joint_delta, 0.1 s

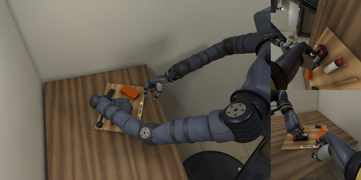R joints 38 28 -68 107 19 -54 85, 496 38 77, -2 55 -83, 100 3 0, 15, tips 15 25 124, 16 68 125, 6 44 74, -10 40 66, -22 39 59. L joints 55 20 -51 41 93 -97 -154, 575 156 32, 21 -44 -87, 91 41 1, 10, tips 15 -29 125, 16 -66 126, 7 -44 67, -10 -42 60, -22 -41 54. Torso joints 797. Base. Camera 99 791 1192, 34 -53 -78, -85 -53 -1

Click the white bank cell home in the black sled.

R500500500500500500500501t500500500i500500500m500500500r500500501l500500500 L500500500500500500500501t500501500i500500500m499501505r500500503l501502503 B500500500
